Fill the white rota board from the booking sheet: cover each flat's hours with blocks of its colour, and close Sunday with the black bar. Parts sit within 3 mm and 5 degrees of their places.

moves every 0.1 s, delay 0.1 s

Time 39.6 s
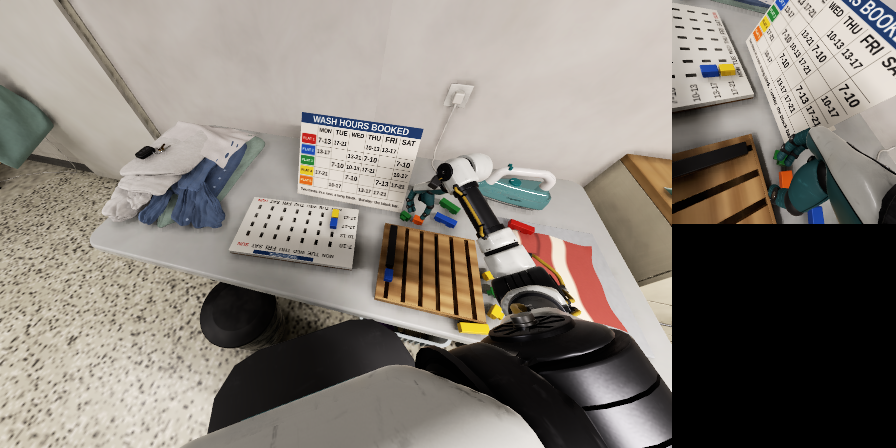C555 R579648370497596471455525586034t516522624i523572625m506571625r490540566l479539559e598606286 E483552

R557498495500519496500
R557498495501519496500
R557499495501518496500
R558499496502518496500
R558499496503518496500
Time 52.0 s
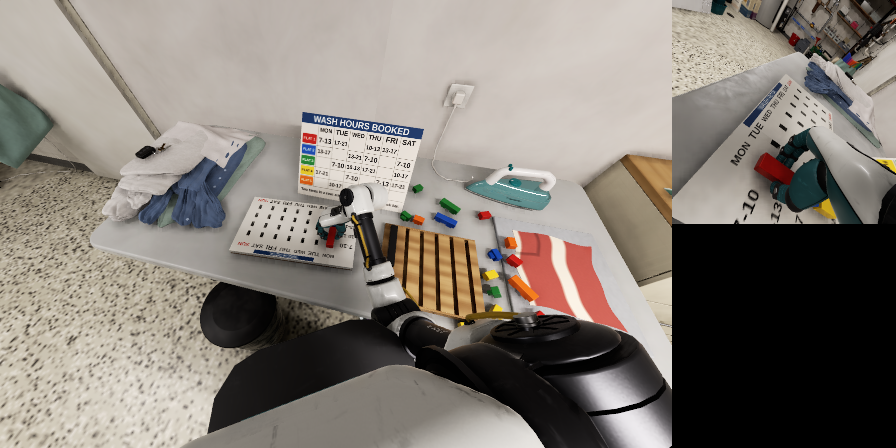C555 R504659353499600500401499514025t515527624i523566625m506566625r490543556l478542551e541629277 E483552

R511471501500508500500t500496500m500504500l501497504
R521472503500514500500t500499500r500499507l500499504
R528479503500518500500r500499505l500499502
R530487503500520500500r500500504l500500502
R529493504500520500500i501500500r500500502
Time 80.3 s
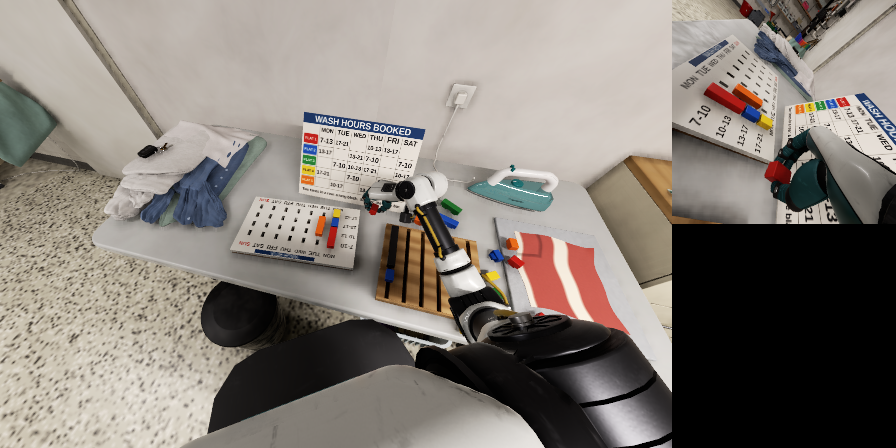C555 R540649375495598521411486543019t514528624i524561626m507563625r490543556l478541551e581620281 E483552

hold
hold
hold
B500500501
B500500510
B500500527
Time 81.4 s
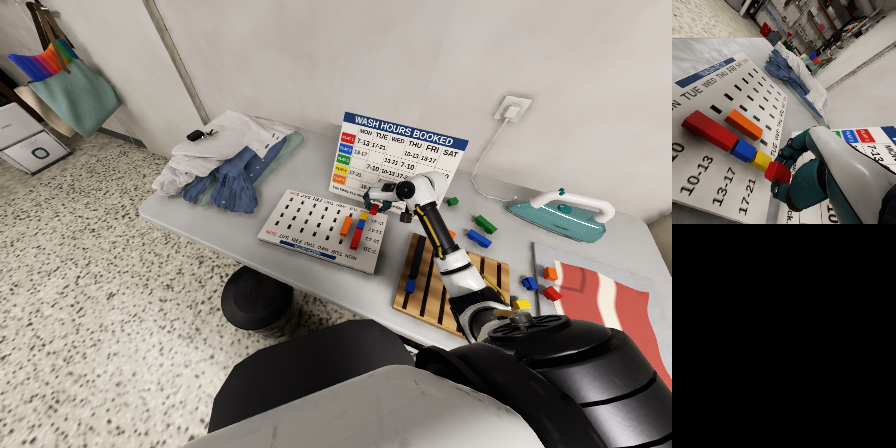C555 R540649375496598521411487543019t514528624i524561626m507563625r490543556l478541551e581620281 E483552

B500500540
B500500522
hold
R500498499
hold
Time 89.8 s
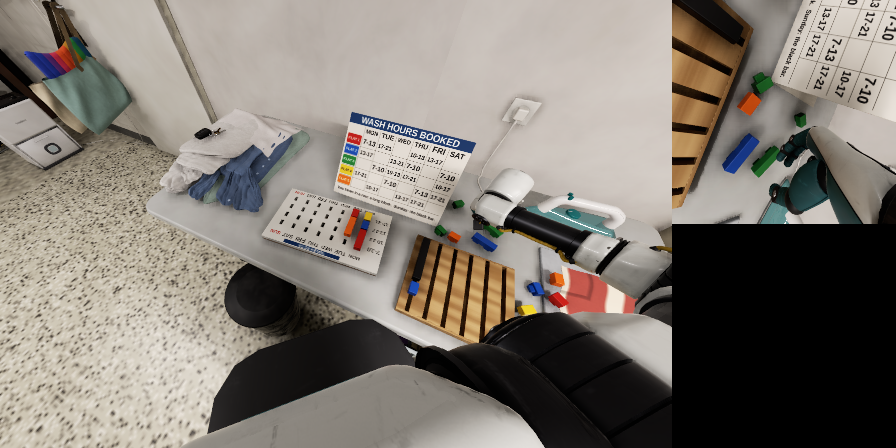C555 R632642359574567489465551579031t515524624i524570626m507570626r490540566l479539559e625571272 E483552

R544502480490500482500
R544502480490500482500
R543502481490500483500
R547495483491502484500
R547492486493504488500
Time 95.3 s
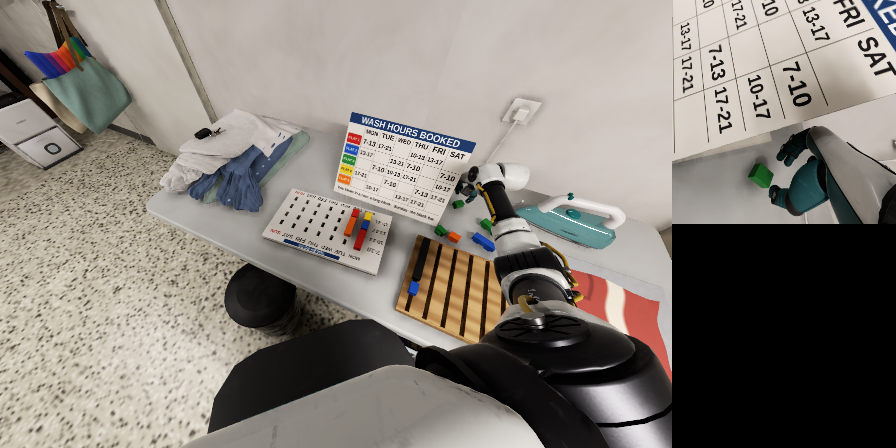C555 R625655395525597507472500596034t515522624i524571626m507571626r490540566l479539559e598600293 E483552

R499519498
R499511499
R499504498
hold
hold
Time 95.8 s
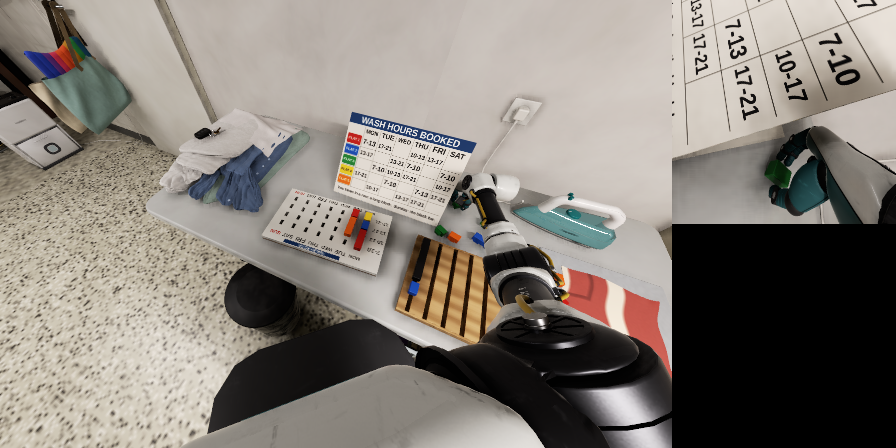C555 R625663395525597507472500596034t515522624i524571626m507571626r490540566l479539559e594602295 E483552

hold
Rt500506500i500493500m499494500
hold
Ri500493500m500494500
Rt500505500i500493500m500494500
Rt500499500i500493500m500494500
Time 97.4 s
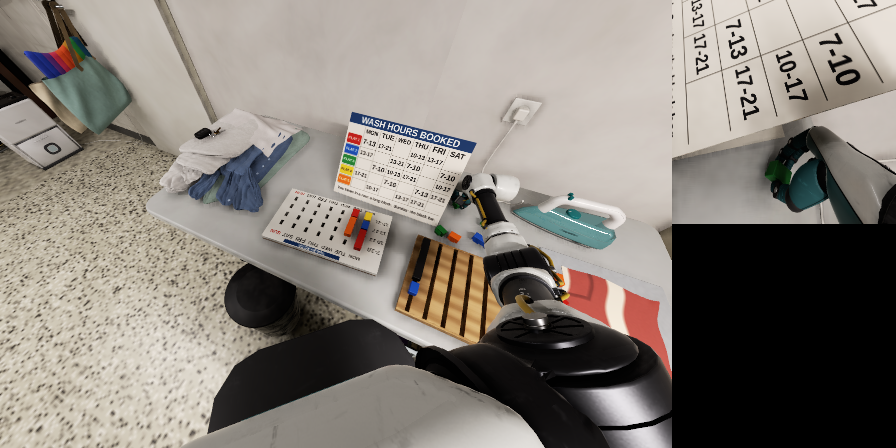C555 R625663395525597507472500596019t515529624i523562626m506563625r490540560l479539554e594602295 E483552

R499479498
R505466494499500497500
R515460486496499493500r499501498l500501499
R526462479492499489500
R533470474489499486500
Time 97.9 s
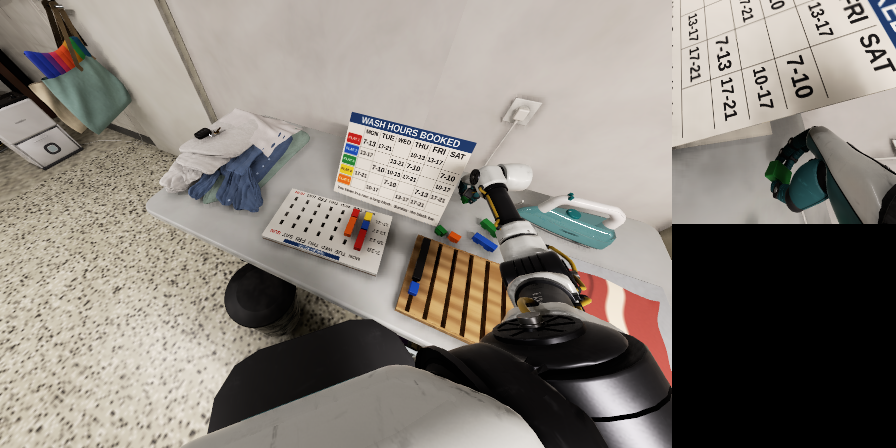C555 R628653393529596505472503596019t515529624i523562626m506563625r490541557l479541552e600600291 E483552

R535479472488499485500r500502499l500501499
R534483470487498484500
R530486470486498484500
R526488471486497485500
R518492472486496486500
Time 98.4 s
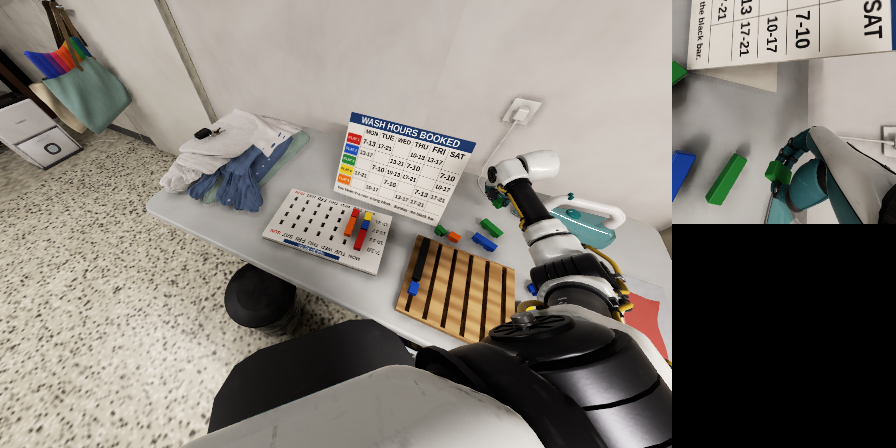C555 R645642379552584488474529592019t515529624i523562626m506563625r490543556l478542551e609593286 E483552

R510496473486494486500
R493501476486492489500
R473506481486489493500
R455506486488487498500
R446502491492487503500
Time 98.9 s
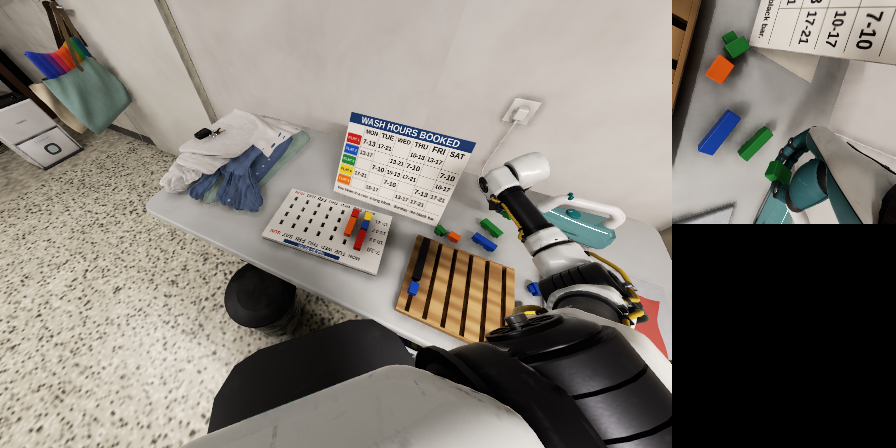C555 R645642367571567478470557577019t515529624i523562626m506563625r490543556l478542551e611593282 E483552

R442498495495489507500
R441497496497490509500
R440497497498490510500
R440497497499490510500
R440497497500491511500
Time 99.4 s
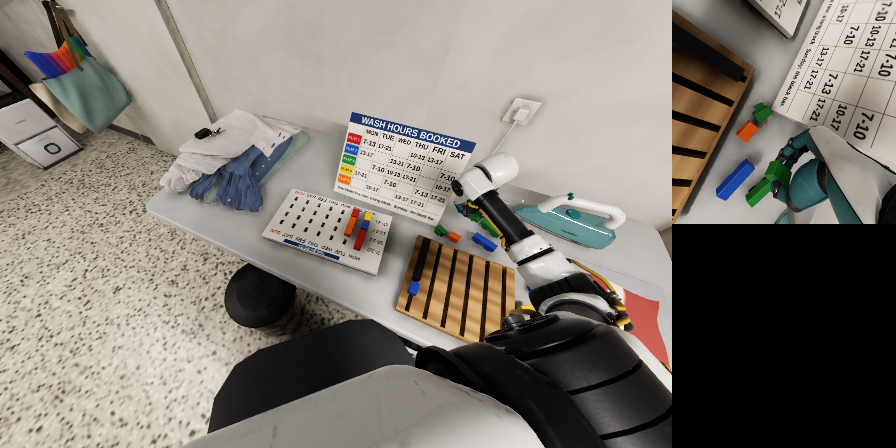C555 R617642364566574487449557565019t515529624i523562626m506563625r490543556l478542551e609598279 E483552

R440497497501492511500
R440497496501492512500
R441497495501492512500
R441497495502492512500
R442497494502493512500
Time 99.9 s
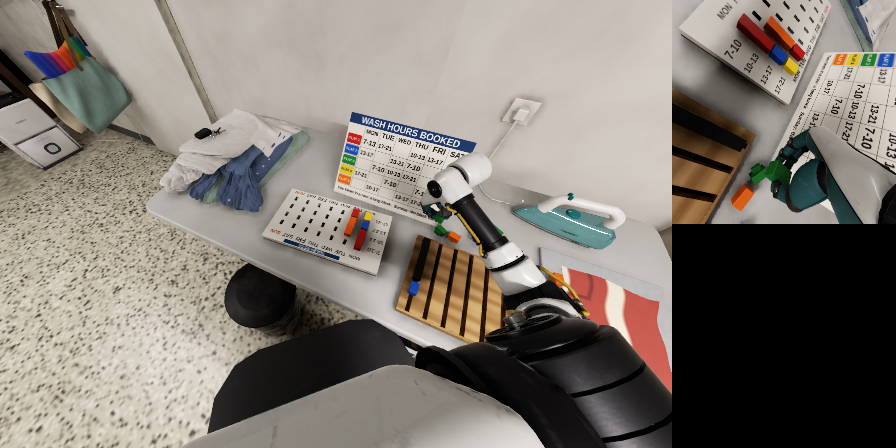C555 R587642363553585497431545556019t515529624i523562626m506563625r490543556l478542551e602607279 E483552

R442497493503493512500
R443497492503493512500
R442498491503493513500
R443499491503493514500
R442500490504493514500
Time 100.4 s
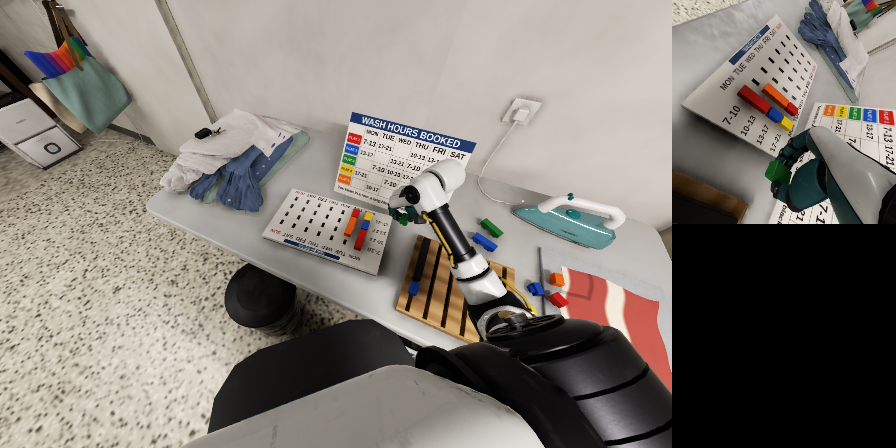C555 R558642359534594506417526549019t515529624i523562626m506563625r490543556l478542551e589618278 E483552

R443500489504493514500
R443501488504493514500t501517495
R445503487504493515500
R449506487505494514500
R455509487505495513500
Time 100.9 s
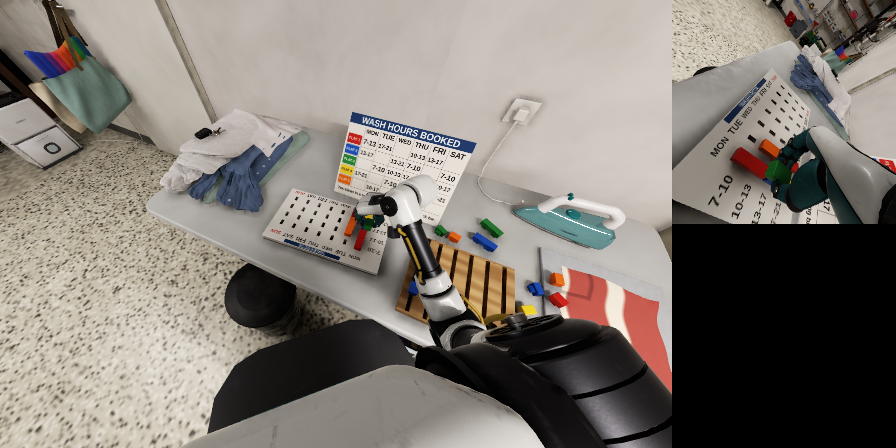C555 R533643355511598515409505540019t514529624i523562626m506563625r490543556l478542551e571628272 E483552

R463511488504496511500
R473516490503496508500
R483518494502498506500
R492517497501499503500
R498511499
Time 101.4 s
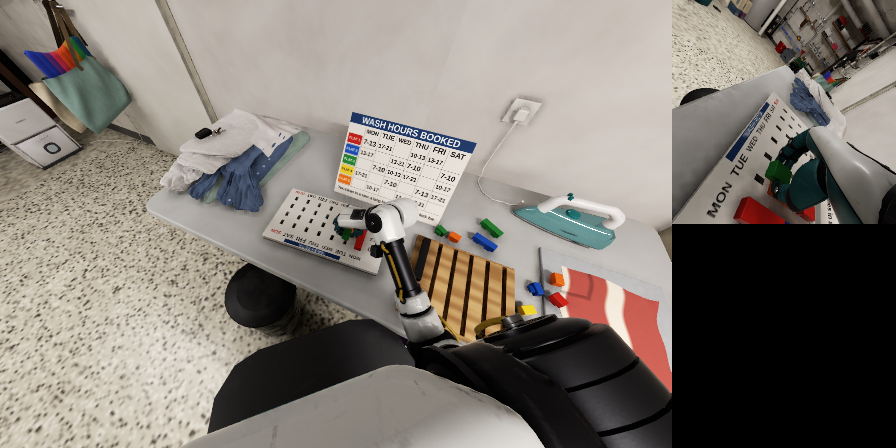C555 R516650350494598521407487534019t514529624i523562626m506563625r490543556l478542551e559632262 E483552

R499505499
hold
hold
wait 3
R499499501
hold
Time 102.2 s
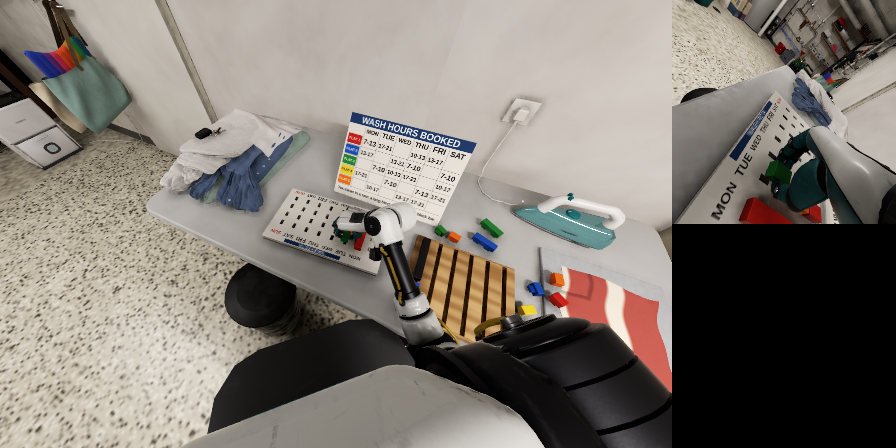C555 R515654350493597521407486533019t514529624i523562626m506563625r490543556l478542551e558633261 E483552

hold
hold
R500499499
R500501499
R500504499499500500500
R500505500498501501500
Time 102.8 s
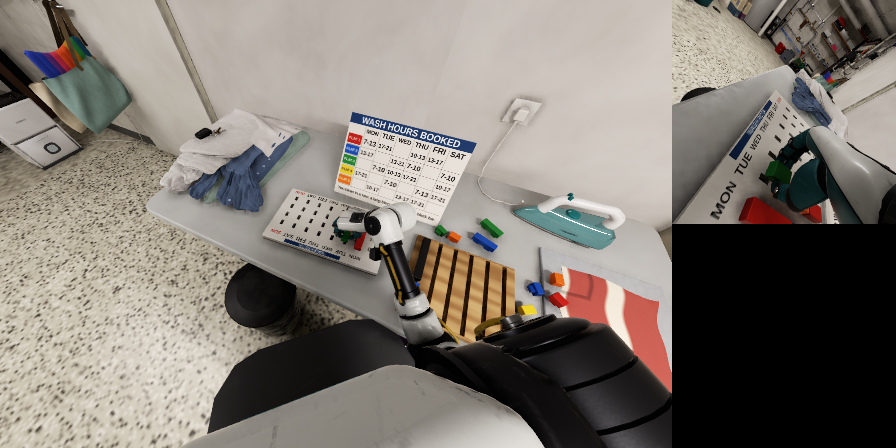C555 R516654350493598521407486533019t514529624i523562626m506563625r490543556l478542551e559633261 E483552

R500505500
R500504500
R500504499
R500502500
R501501501500500498500
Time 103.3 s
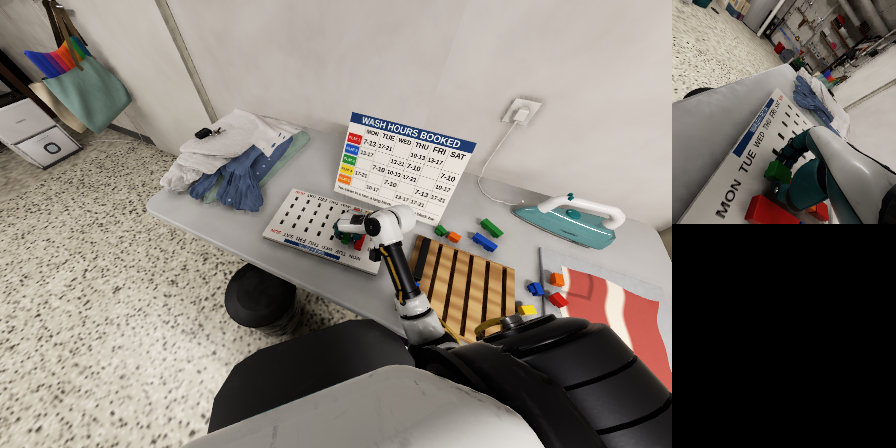C555 R516657350492598519407486534019t514529624i523562626m506563625r490543556l478542551e559633261 E483552

R502500501501500495500
R499500500503500490500
R496501498503500488500
R495502498502501490500
R497504499500501494500
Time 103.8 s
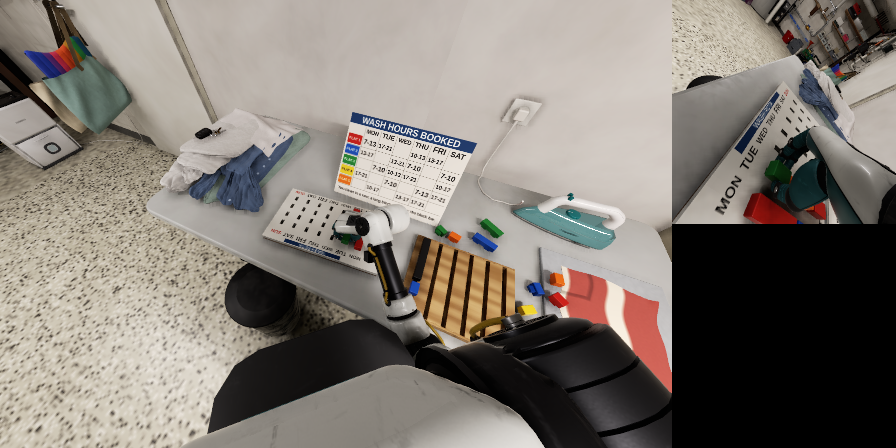C555 R516658351504597522406496534019t515529624i523563626m506563625r490543556l478542551e552633260 E483552

R498504499500500497500
R498504499
R498503498
hold
R499499499
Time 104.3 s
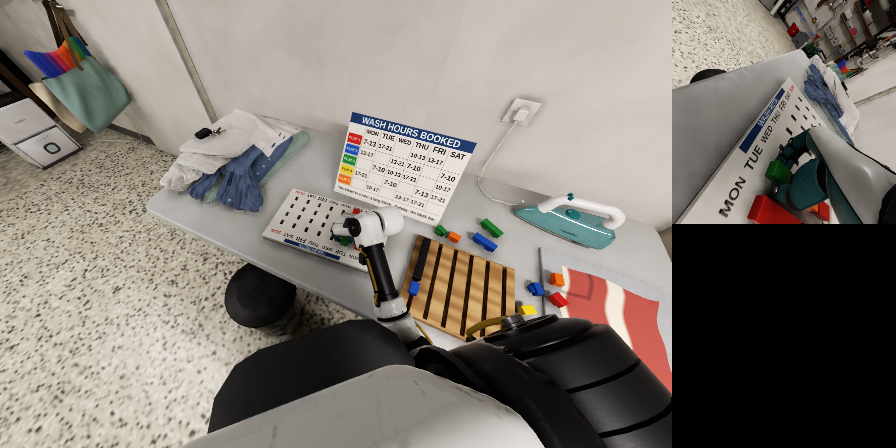C555 R515660350507597522406499535019t514529624i523562626m506563625r490543556l478542551e546634259 E483552

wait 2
R499498499t500510498i499494499m500496499
Rt500501500i500499500m500499500
R499497500t500498500i500502500m500502500
R500495500t500496500i500504500m500504500
R500486500t500496500i500505500m500505500
R500475499500501500500i500505500m500504500
R504461498498504500500t501499500r500498504l500498504
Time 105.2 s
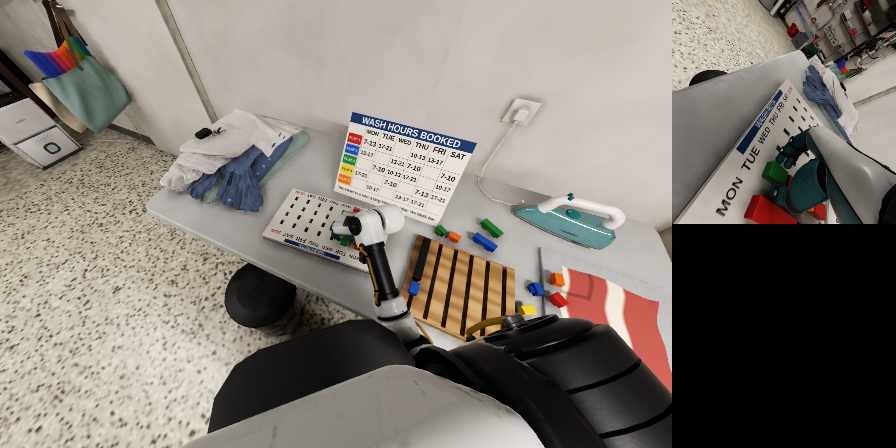C555 R515657350507597522406499535028t514524624i523567626m506568626r490543556l478542551e546633260 E483552

R508453496495509499500l500499503
R514456494493513499500r500498507l501498506
R518467493491517499500r500500504l501500503
R522478493491518499500r500500504l500500503
R523484494492519498500i500500499r500500502l500500502
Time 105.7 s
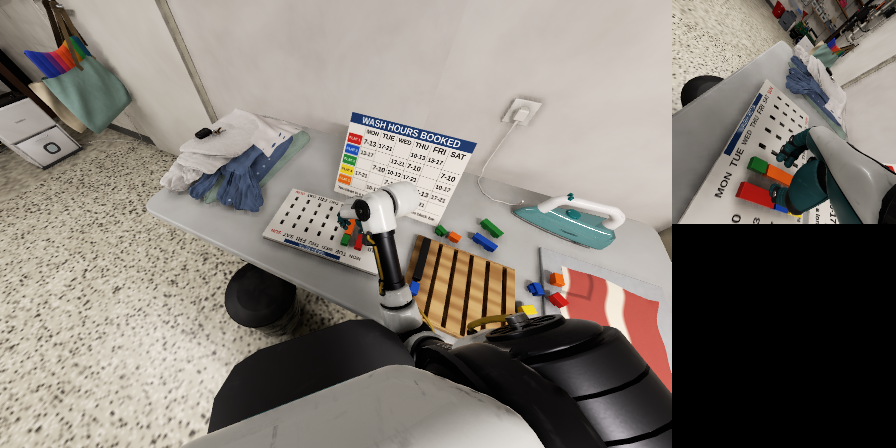C555 R522639348511599511415504552031t515524624i523569626m506569625r490541563l478540557e547632267 E483552

R524488495493519498500r500500502
R525492496493519499500r500500502
R527495497493519499500l501500501
R529496498494519499500r500499501
R531497500495519499500l500499501
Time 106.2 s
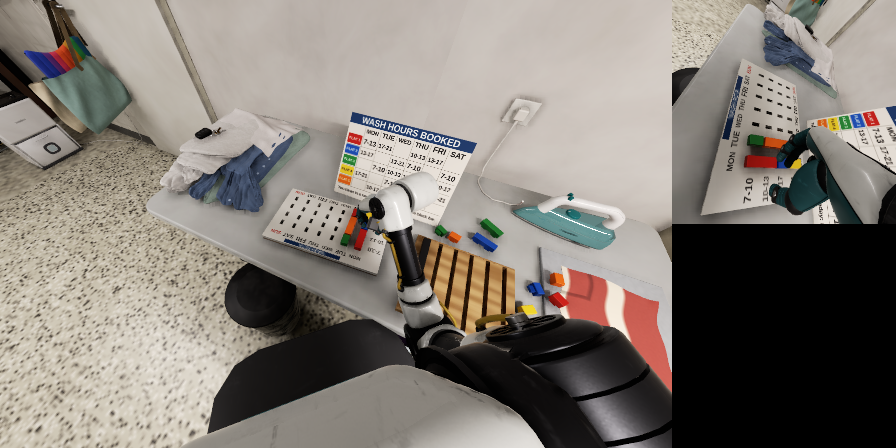C555 R535635346514599494436514576031t515524624i523569625m506569625r490541566l479540559e558631270 E483552

R532499501496520499500l500499501
R534500503497520499500
R535500504498520499500
R537500506498520499500
R538500508499520499500
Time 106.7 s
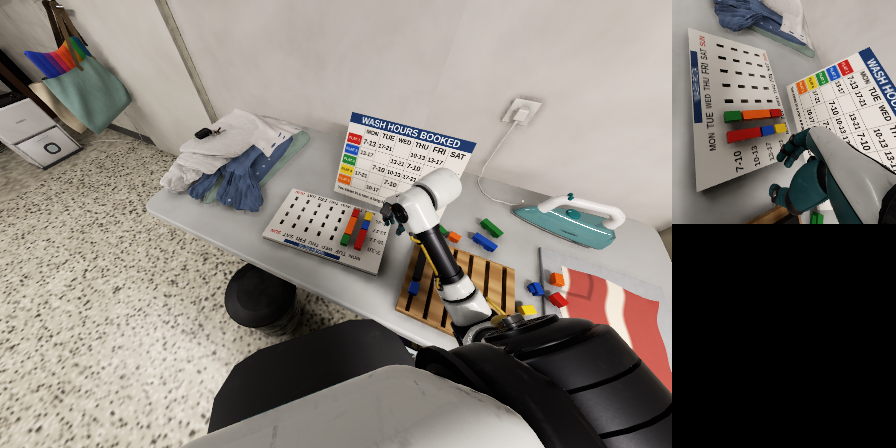C555 R552635347512598484465519592031t515524624i523569625m506569625r490540566l479539560e581624271 E483552

R540499511500520499500
R542499512500520499500
R544500514501521499500
R545500515502521499500
R546500517503520499500
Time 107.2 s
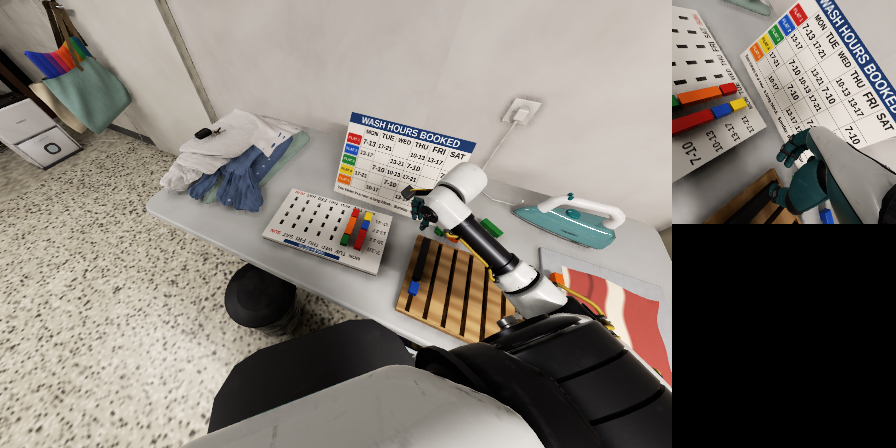C555 R572636353507598480499520598031t515524624i523569625m506569625r490540566l479539560e607605271 E483552

R547499519503520499500
R548500520504520499500
R549500521505520499500
R550502522506519499500
R551504523506519499500
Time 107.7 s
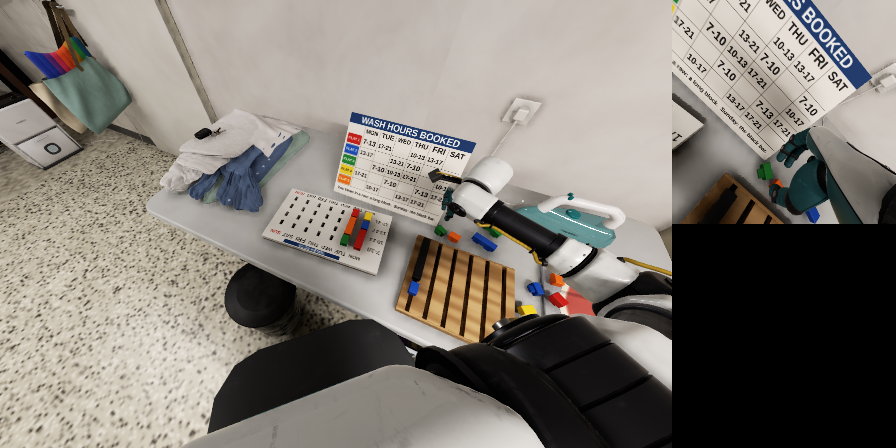C555 R596637363501599485532514594031t515524624i523569625m506569625r490540566l479539560e621583272 E483552

R551507524507519498500
R550511524508518498500
R547518522508517498500
R542525519507515499500
R528529513505511499500
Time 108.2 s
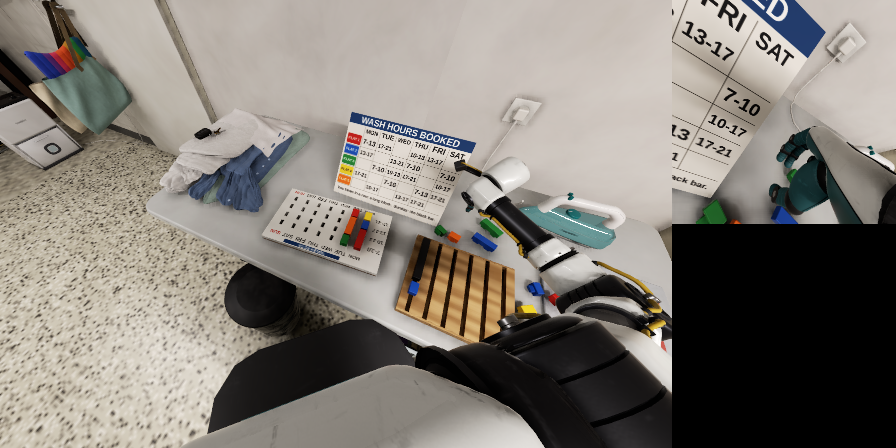C555 R621643375500600496560503580031t515524624i523569625m506569625r490540566l479539560e615592275 E483552

R515527507504506499500
R504517502
R500506500
hold
R499499499
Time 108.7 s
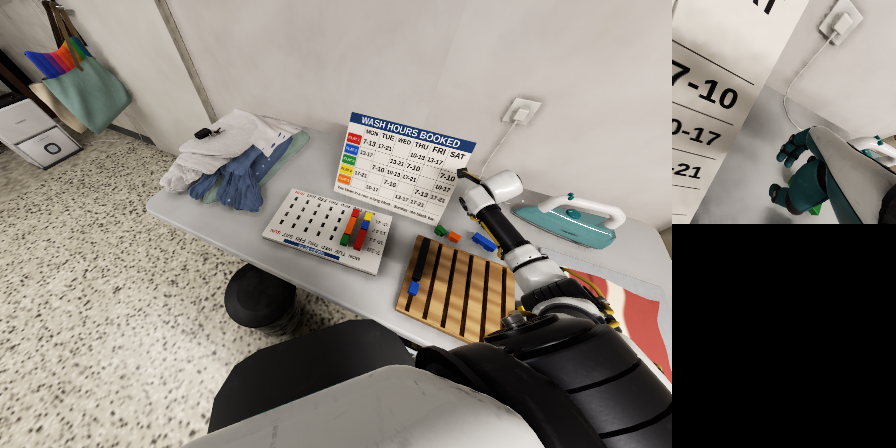C555 R627652379500600501566500575031t515524624i523569625m506569625r490540566l479539560e607602278 E483552

hold
B497503495
B489511484
B479520471
B475525465
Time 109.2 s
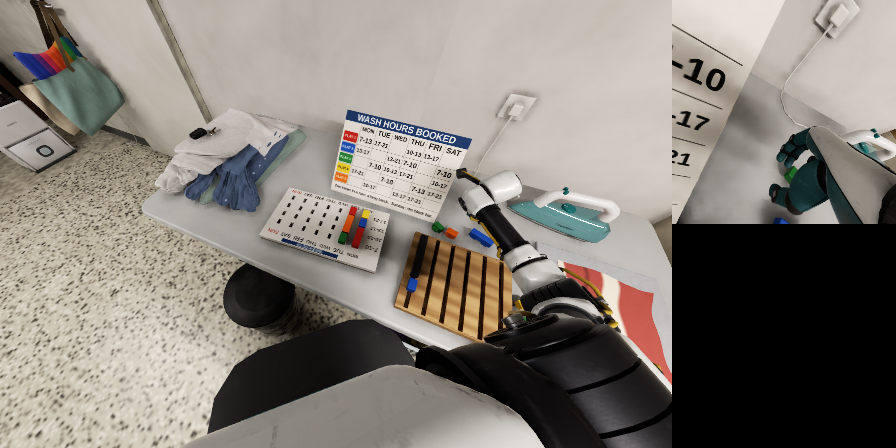C555 R627653377500600500566500575031t515524624i523569625m506569625r490540566l479539560e606602278 E483552

B478522469
B487512483
hold
hold
hold
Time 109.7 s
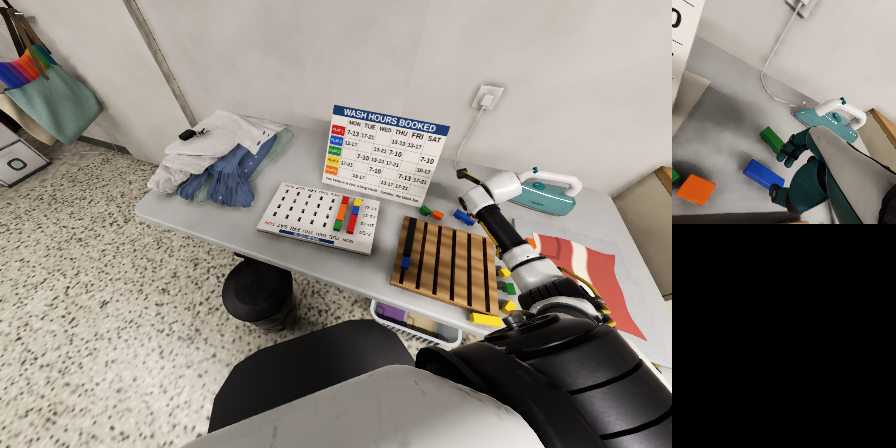C554 R628652380500600501565499576031t515524624i523569625m506569625r490540566l479539560e607602280 E483552

hold
hold
hold
hold
hold
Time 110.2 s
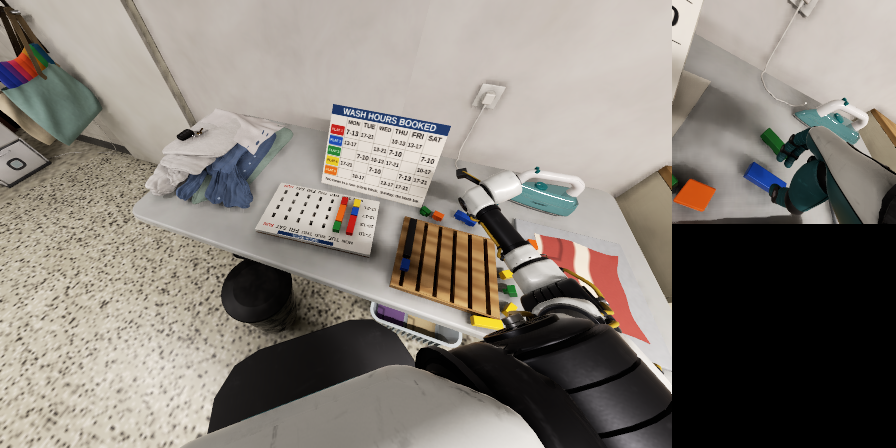C555 R627652379500600501566499576031t515524624i523569625m506569625r490540566l479539560e607602278 E483552

R500508500t500499500i500502500m500502500
R499516499
R499521498499501500500
R499520499t500499500
R499516499
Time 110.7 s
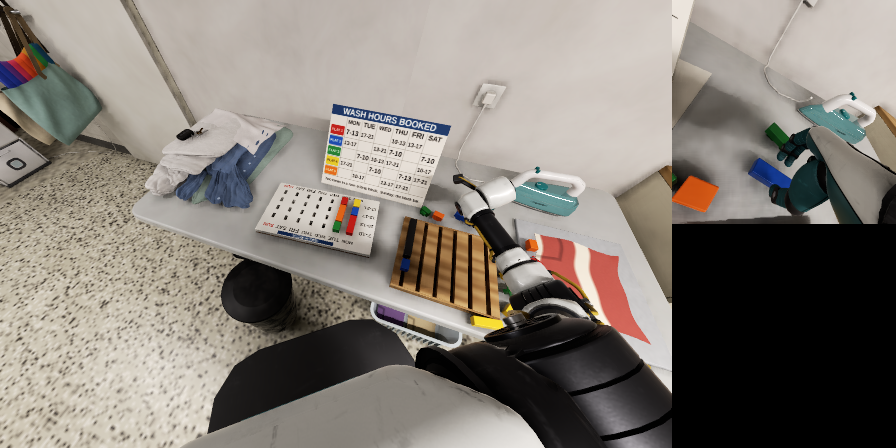C555 R627659378500600500566500575033t515523624i523571625m506571626r490540566l479539560e604605278 E483552

R499512499
R499505499
R499501499
hold
hold
Rt500505500i500496500m500495500
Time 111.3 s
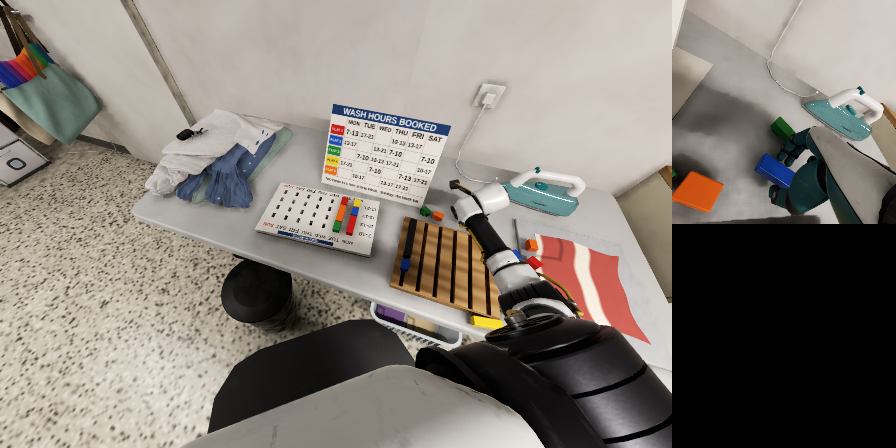C555 R627664378500600500566500575034t515522624i523571625m506571626r490540566l479539560e600608279 E483552

hold
Rt500505500m500495500
Rt500504500i500496500m500494500
Rt500504500i500496500m500495500
Rt500499500m500499499
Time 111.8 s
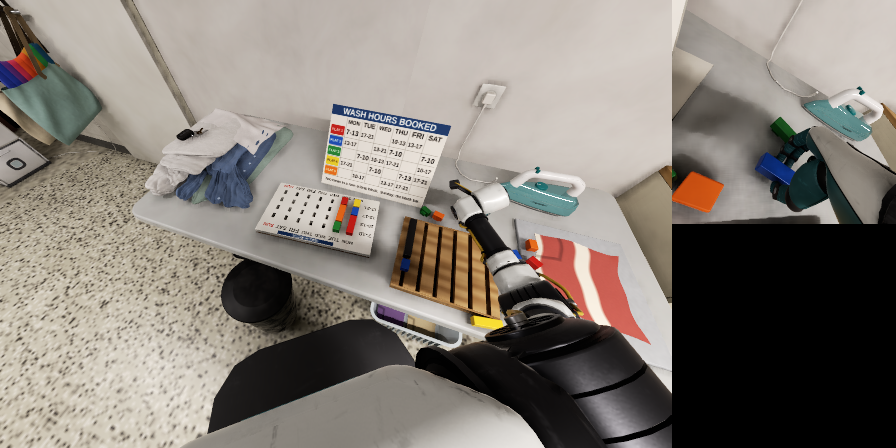C555 R627664378500600500566500575022t515528624i523566625m506564626r490540566l479539560e600608279 E483552

Ri500496500m500500499
Rt500504499i500499500m500497499
Rt501512497i500498499m500494498r500500498l500500498
Rt502518495i499496498m500491497r500500497l501500497
Rt502519495i499493498m500491497
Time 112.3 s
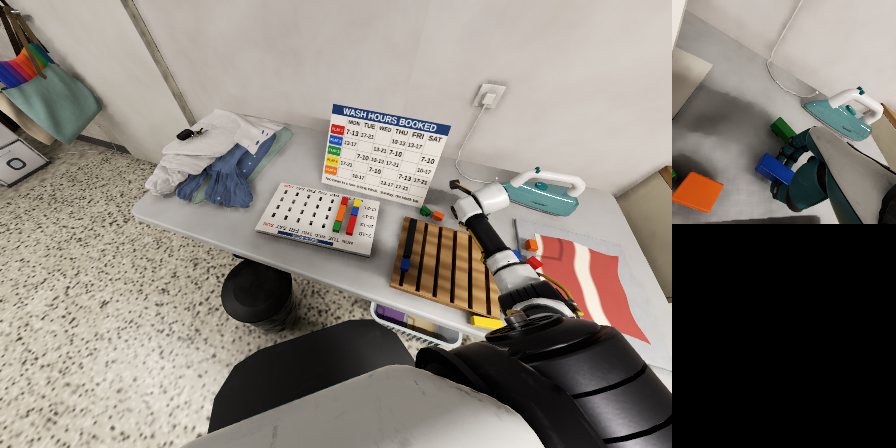C555 R627664378500600500566500575020t515529624i524564625m506563625r490540565l478539559e600608279 E483552

R500496499t501517495r500500497l501501497
R500486499m499490496r500500497
R497474500500499500500l501501498
R486466501501494500500r500500497l500500498
R473466501501488500500
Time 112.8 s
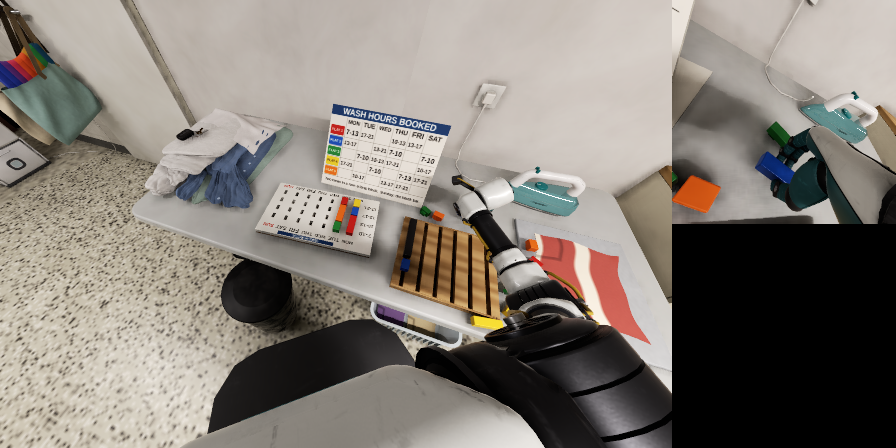C555 R627658379500600500565500576019t516530624i524564625m506563625r490540561l479540555e603606279 E483552

R463474502501483499500m500490496r500501497l500500498
R459483503501480499500
R457492504501480500500
R457495504501480501500r500501498l500501499
R456497504501480501500
